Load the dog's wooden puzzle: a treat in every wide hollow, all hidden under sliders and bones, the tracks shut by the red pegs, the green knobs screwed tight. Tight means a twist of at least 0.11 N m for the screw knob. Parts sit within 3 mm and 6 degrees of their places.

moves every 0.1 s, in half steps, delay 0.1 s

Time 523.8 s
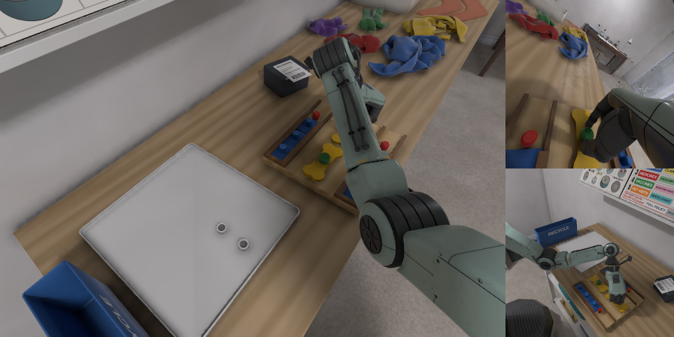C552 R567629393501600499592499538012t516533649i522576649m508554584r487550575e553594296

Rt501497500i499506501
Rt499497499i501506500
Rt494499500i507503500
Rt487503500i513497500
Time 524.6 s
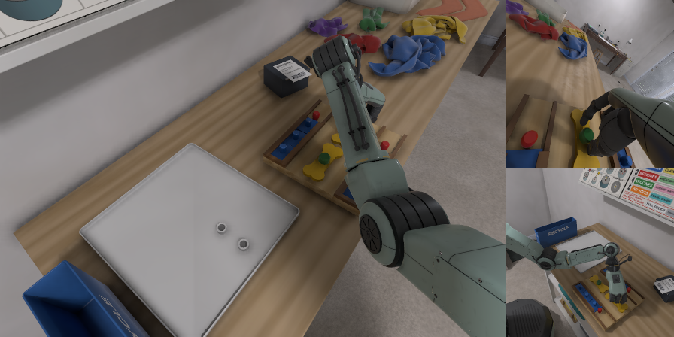C552 R567629393501600500592499538007t499538649i539573650m508554584r487550575e553594296

Rt510512499i494489497
Rt511508500i494492498
Rt511507500i496494498
Rt511506499i495495498
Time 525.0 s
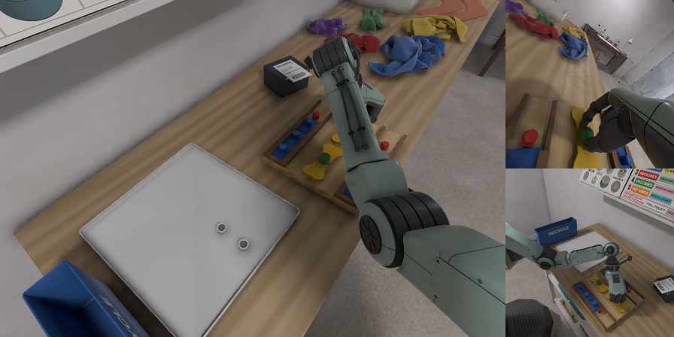C552 R566629393501600499592500538001t502541649i535568649m508554584r487550575e553594296

Rt512507498i494496497
Rt513507498i493496497
Rt514508498i493495497
Rt514509497i493494497
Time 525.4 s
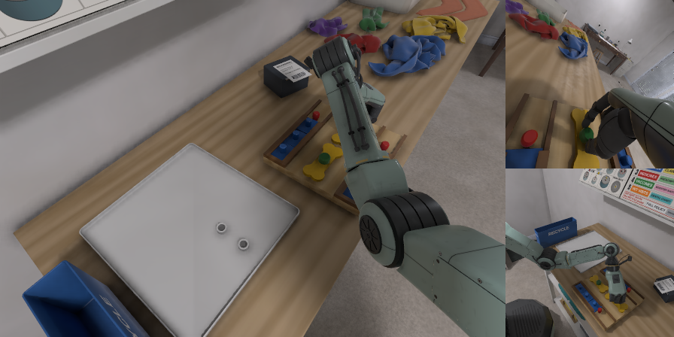C552 R567629393501600499592500538008t507536649i530573650m508554584r487550575e553594296

Rt513511497i494492497
Rt511512497i495491498
Rt504500499i496502500
Rt502498499i498505500
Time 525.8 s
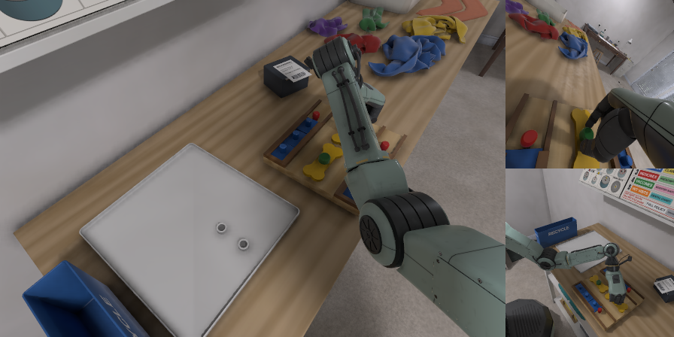C552 R567629393501600500592499538013t517533649i521576650m508554584r487550575e553594296

Rt500497500i500506500
Rt496498500i504504500
Rt490501500i511499500
Rt484507500i516494500
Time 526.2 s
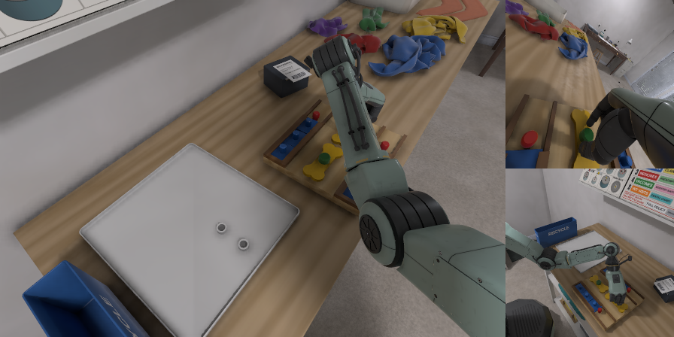C552 R567629393501600500592499538019t515530649i523582650m508554584r487550575e553594296

Rt484510500i515491500
Rt492510500i508491500
Rt502511499i500490498
Rt509512499i494488497
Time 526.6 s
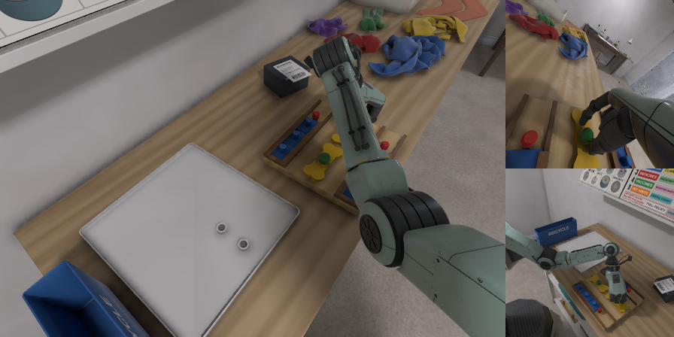C552 R567629393501600500592500538005t499539649i539572650m508554584r487550575e553594296

Rt510512499i493489497
Rt511507500i495494499
Rt511506500i495495498
Rt513506499i495496497
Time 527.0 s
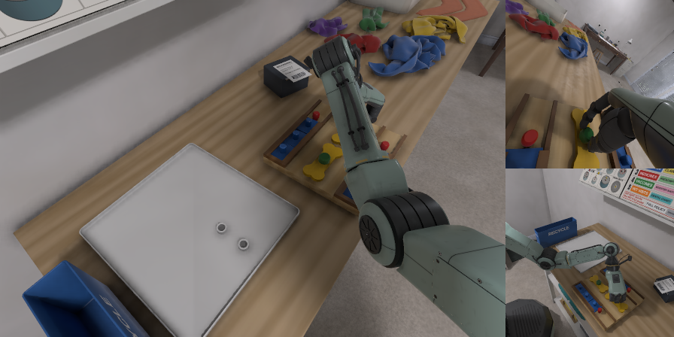C552 R566629393501600500592500538001t502540649i535568650m508554584r487550575e553594296

Rt513507498i494496497
Rt514508498i493495497
Rt514509497i493494497
Rt513510497i493493497
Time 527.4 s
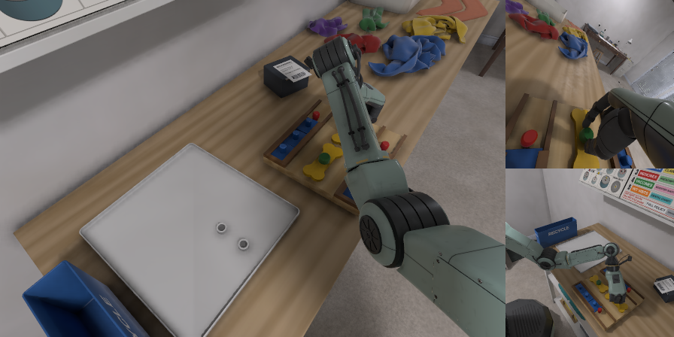C552 R567629393501600499592500538009t509535649i529574650m508554584r487550575e553594296

Rt512511497i495492497
hold
Rt503499499i498504500
Rt501496499i499506500
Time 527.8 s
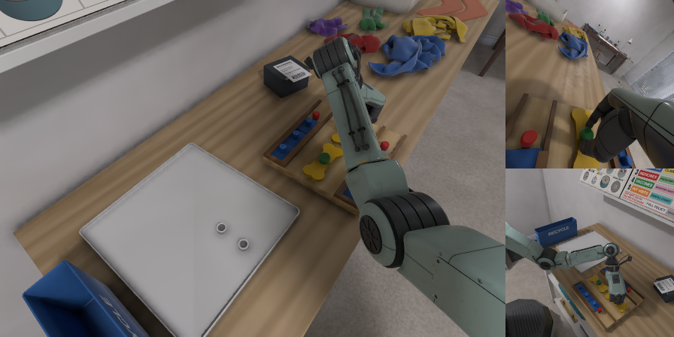C552 R567629393501600499592499538013t517533649i522576649m508554584r487550575e553594296

Rt499497499i501505500
Rt493500500i508502500
Rt486505500i514496500
Rt483509500i516492500
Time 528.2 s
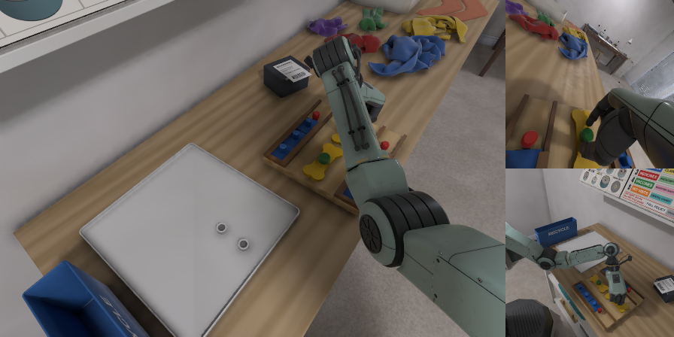C552 R567629393501600500592499538018t513530648i526581650m508554584r487550575e553594296

Rt488510500i511491500
Rt498510500i503491499
Rt506511500i496489498
Rt510512499i493488497
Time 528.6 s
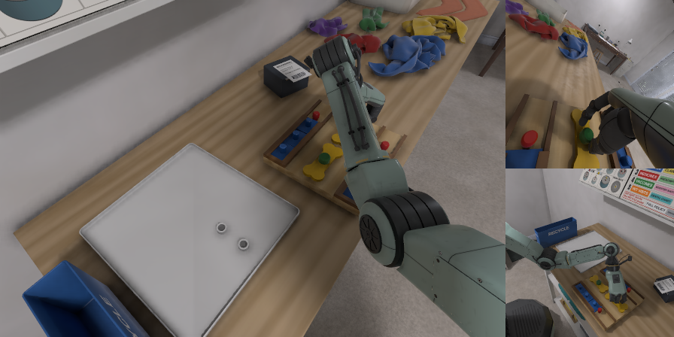C552 R567629393501600500592500538003t500540649i539571649m508554584r487550575e553594296

Rt511508500i495493498
Rt511507500i495495499
Rt512506499i495495498
Rt513507499i494496498
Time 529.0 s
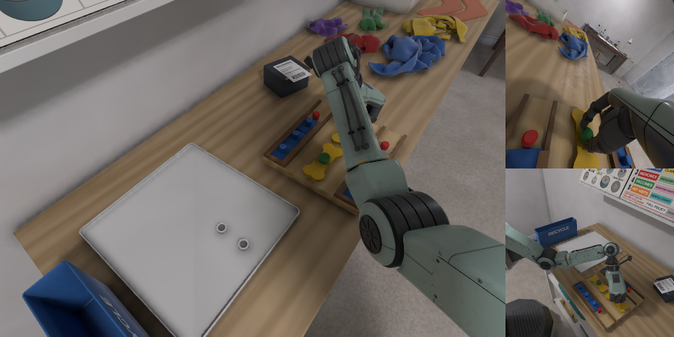C552 R566629393501600500592500538003t502540649i535569650m508554584r487550575e553594296

Rt513508498i493495497
Rt514509498i493495497
Rt514510497i493494497
Rt513511497i494492497
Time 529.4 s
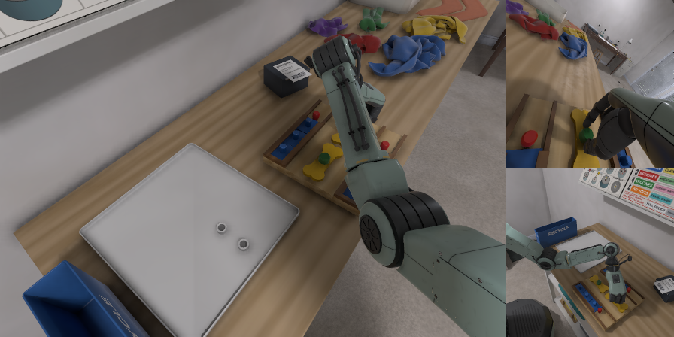C552 R567629393501600500592500538010t510535649i527574650m508554584r487550575e553594296

Ri496491497
Rt504500499i497502500
Rt501497499i499505500
Rt500497499i500506500
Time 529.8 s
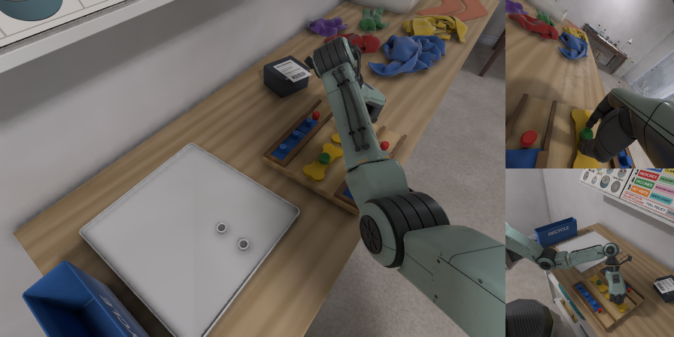C552 R567629393501600499592499538014t517532649i521577650m508554584r487550575e553594296

Rt495499500i505503500
Rt488502500i512499500
Rt483507500i516493500
Rt485510500i514491500
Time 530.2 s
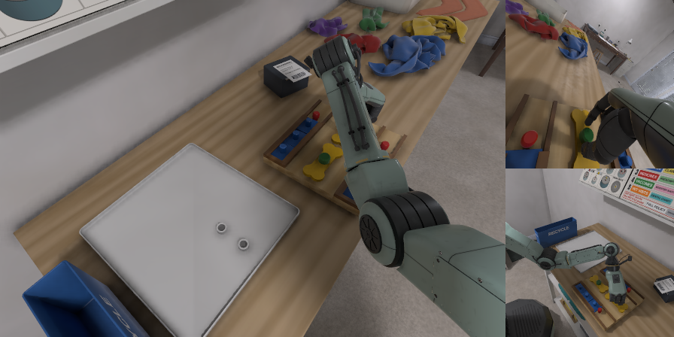C552 R567629393501600500592499538017t509531649i529580650m508554584r487550575e553594296

Rt494510500i506490500
Rt504511499i498490498
Rt510512499i493488497
Rt512508500i494492498
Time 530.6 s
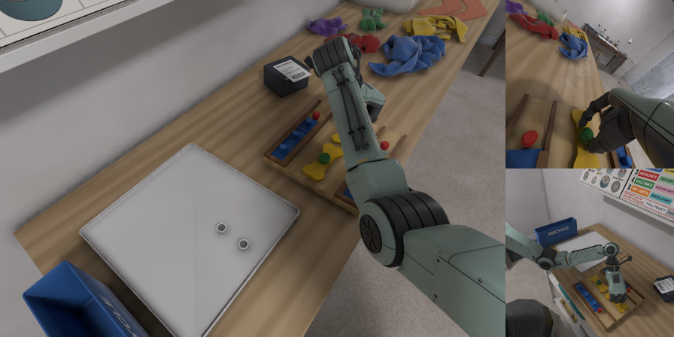C552 R567629393501600499592500538001t500541649i537568649m508554584r487550575e553594296

hold
Rt512506500i496495498
Rt512507499i495495497
Rt513507498i493495497
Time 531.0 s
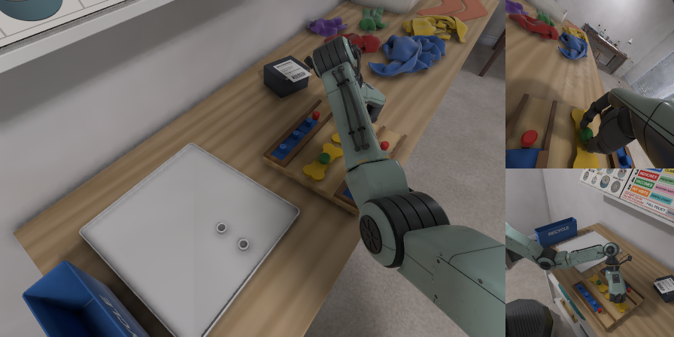C552 R567629393501600500592500538003t503539649i534570650m508554584r487550575e553594296

Rt514508498i493495497
Rt514509497i492494497
Rt514510497i494493497
Rt512512497i495491497
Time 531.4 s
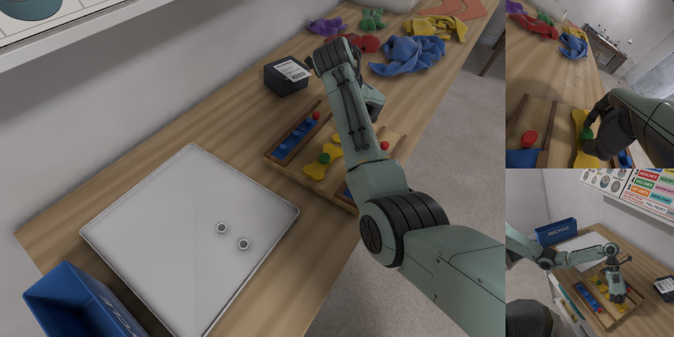C552 R567629393501600500592500538011t511534649i526575650m508554584r487550575e553594296

Rt505500500i496502500
Rt503498500i498504500
Rt502496500i500506500
Rt499498499i503504499
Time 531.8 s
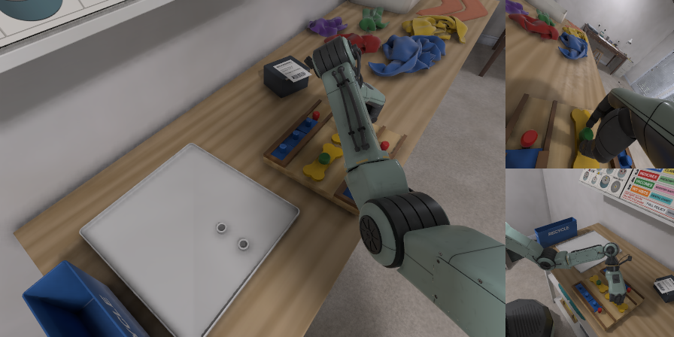C552 R567629393501600500592499538016t517531649i521579650m508554584r487550575e553594296

Rt491501499i509500500
Rt484506499i514495500
Rt483509500i515491500
Rt490510500i510491500
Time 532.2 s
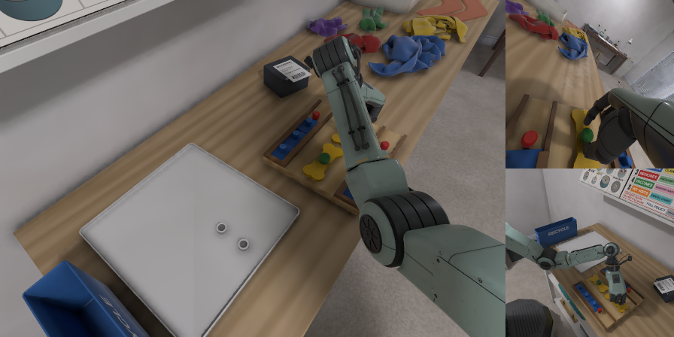C552 R567629393501600500592499538014t506533648i532579650m508554584r487550575e553594296

Rt500511500i502490499
Rt508512500i495489498
Rt510512499i493488497
Rt511507500i495494498
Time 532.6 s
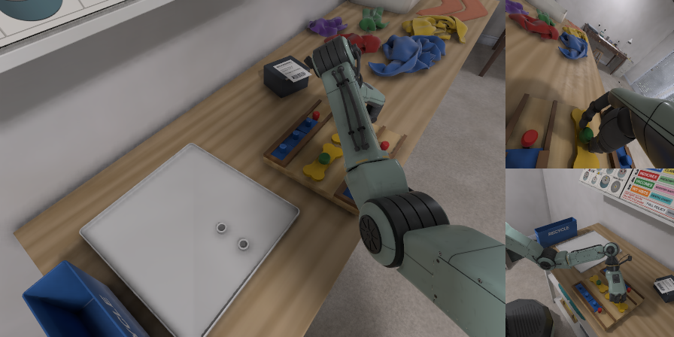C552 R566629393501600499592500538000t501541649i536568649m508554584r487550575e553594296

Rt511506500
Rt512506499i495496497
Rt513507498i494496497
Rt514507498i493496497
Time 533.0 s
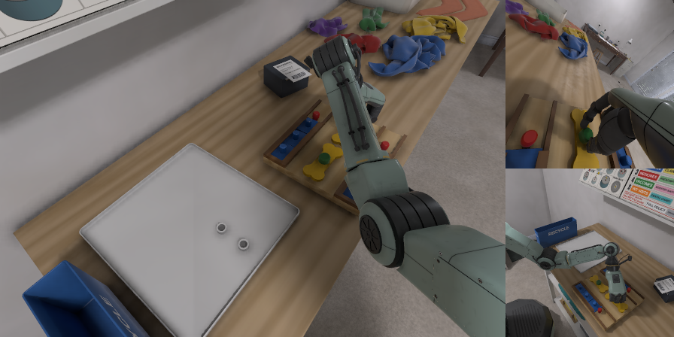C552 R567629393501600500592500538004t504539649i534570649m508554584r487550575e553594296

Rt514508498i492495498
Rt514510497i493493497
Rt513511497i494492497
Ri497491497
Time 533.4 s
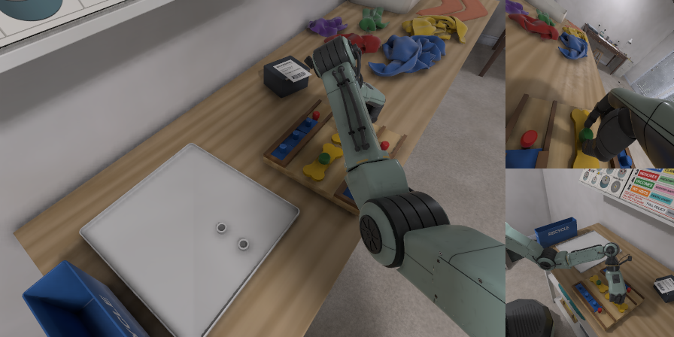C552 R567629393501600500592499538012t513534649i524575650m508554584r487550575e553594296

Rt504499499i498503500
Rt501497499i499506500
Rt500497499i501505500
R500500500t493499500i506502500
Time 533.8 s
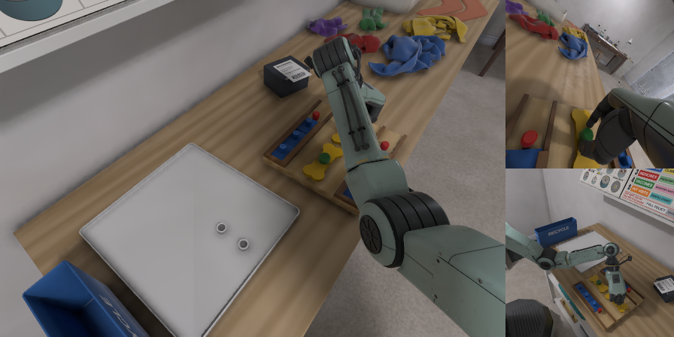C552 R567629393501600500592499538017t518531648i521580650m508554584r487550575e553594296

Rt487503500i513497500
Rt483508500i516492500
Rt487510500i512491500
Rt495510500i504491499
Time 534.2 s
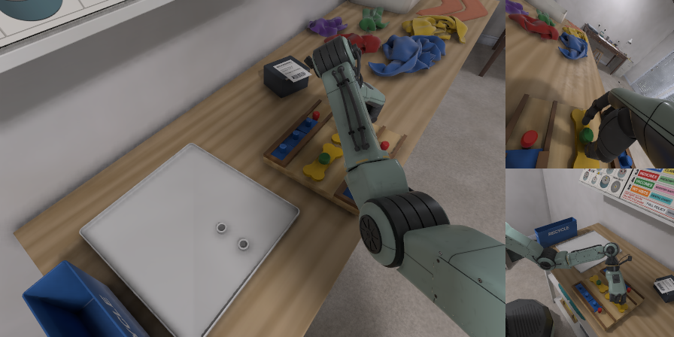C552 R567629393501600500592499538012t503534648i536576650m508554584r487550575e553594296

Rt505511500i497490498
Rt510512499i494488497
Rt511508500i495492498
Rt511507500i496495499
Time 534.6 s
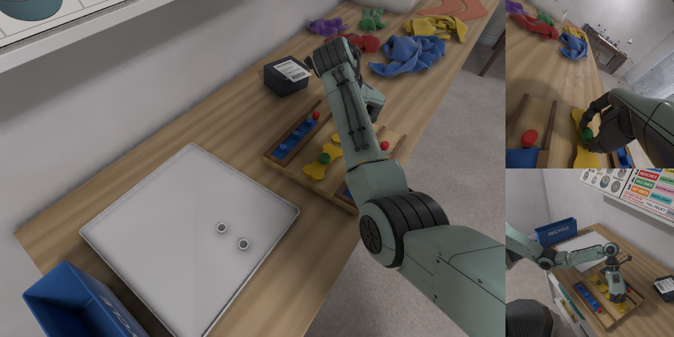C552 R566629393501600500592500538000t501541648i536568649m508554584r487550575e553594296

Rt511506500i495495498
Rt512507499i494495498
Rt513507498i493495497
Rt514508498i493495497
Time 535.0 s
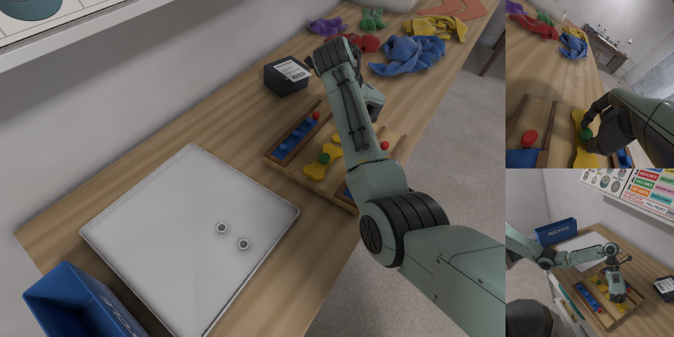C552 R567629393501600500592499538005t505538649i532571650m508554584r487550575e553594296

Rt514509497i493494497
Rt514511497i494493497
Ri495492497
Rt508500500i496503500
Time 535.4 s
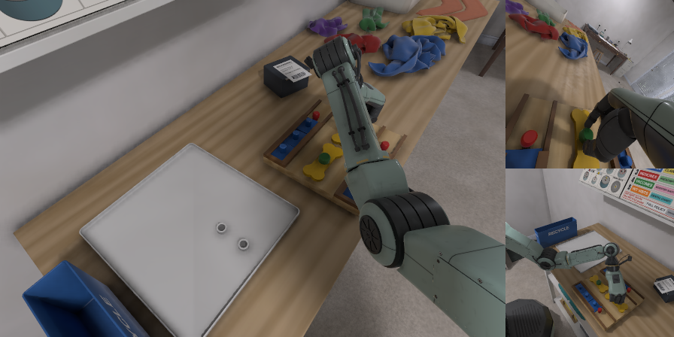C552 R567629393501600500592499538011t511534649i524575650m508554584r487550575e553594296

Rt506497500i498505500
R500500500499502502500t505496500i499506500
R500500500t499498500i504504500
Rt490501500i510500500
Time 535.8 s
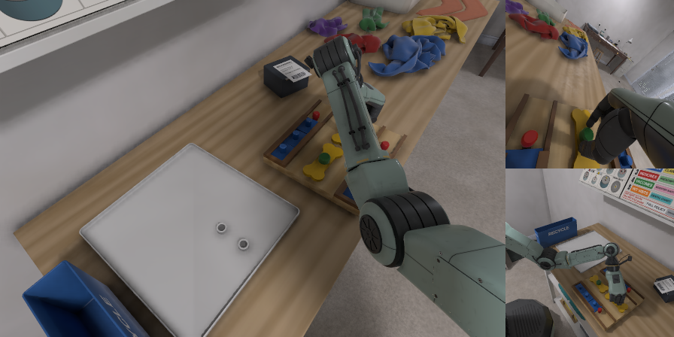C552 R567629393500600499593500538018t517530649i521581650m508554584r487550575e554594296

Rt484507500i515494500
Rt484510500i515490500
Rt492510500i508490500
Rt502511499i500490498
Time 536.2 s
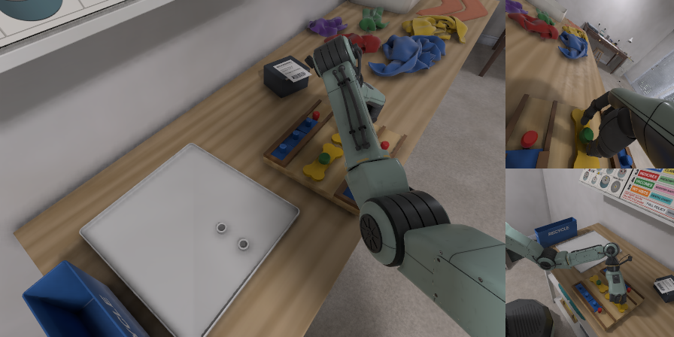C552 R567629393500600499593500538009t500536649i538575650m508554584r487550575e554594296

Rt509512499i494489497
Rt510512499i493489497
Rt510507500i495494499
Rt511506499i495495498
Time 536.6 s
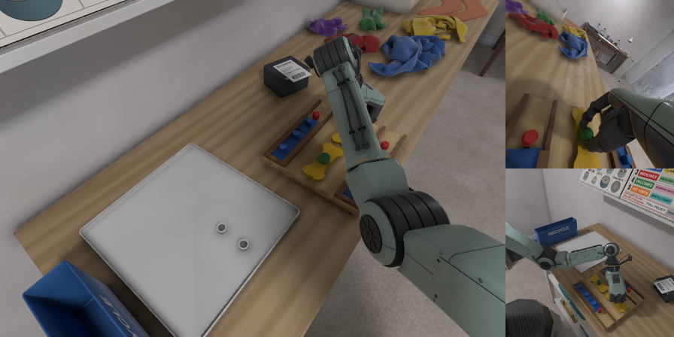C552 R566629393500600499593500538000t501541649i536568649m508554584r487550575e554594296

Rt512506499i494496497
Rt514506498i494496497
Rt515507498i493496497
Rt517507498i493495497
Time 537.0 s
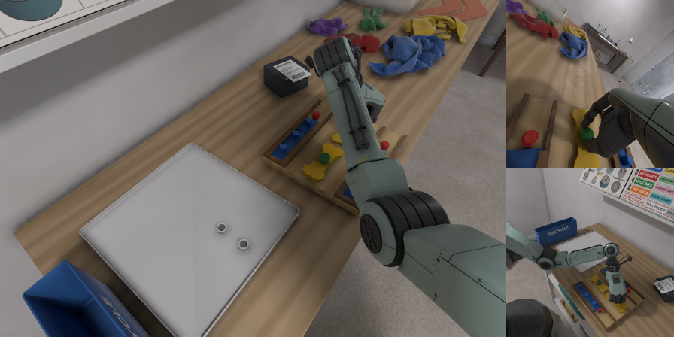C552 R567629393500600499592500538004t503539648i531571649m508554584r487550575e554594296

Rt517508498i493494497
Rt517509499i494493498
Rt515510498
Rt512506499i498495498
